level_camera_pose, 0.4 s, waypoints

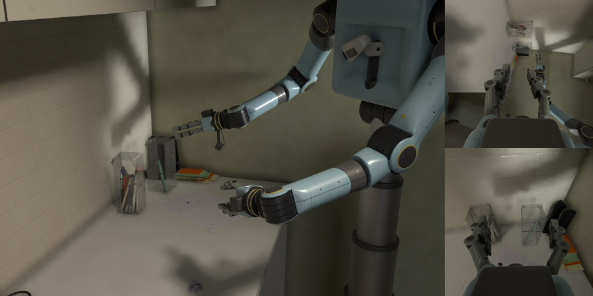R -151 473 1684, -89 28 35, 36 0 93, 104. L 9 493 1115, -48 27 83, -13 -96 24, 34. Camera 755, 0 31 95, 100 0 0
R462618671411528535536500593104 L502623529452527583487404524034

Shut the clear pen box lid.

done
